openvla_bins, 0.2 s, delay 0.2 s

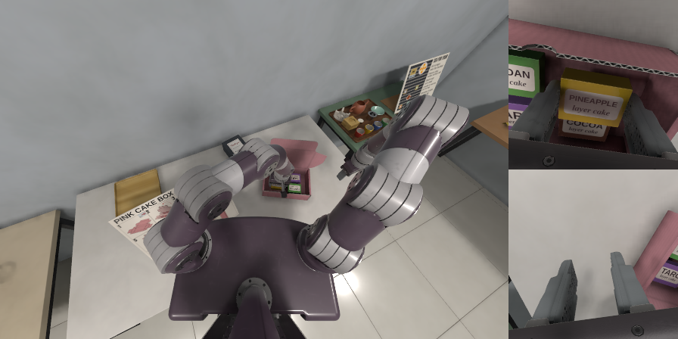R 417 26 786, -1 46 89, -91 37 -21, 38. L 124 79 895, 0 38 92, -99 -11 5, 66. Base. Head 0 60. Camera 869, 0 -50 -87

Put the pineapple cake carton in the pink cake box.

128 128 128 128 128 128 103 128 130 131 128 128 128 228 128 128 128 128 128
